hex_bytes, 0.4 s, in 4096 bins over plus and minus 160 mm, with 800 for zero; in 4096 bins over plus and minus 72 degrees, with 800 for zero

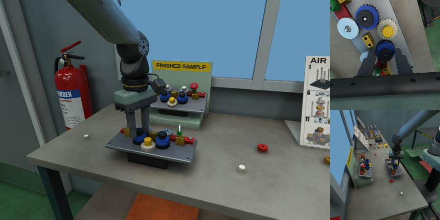R -76 254 459, 0 100 0, -63 0 -78, 37. Base. Camera 345, 0 39 92, 100 1 0

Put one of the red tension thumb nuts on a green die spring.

81F7E97028007FF7DEB6C800800800
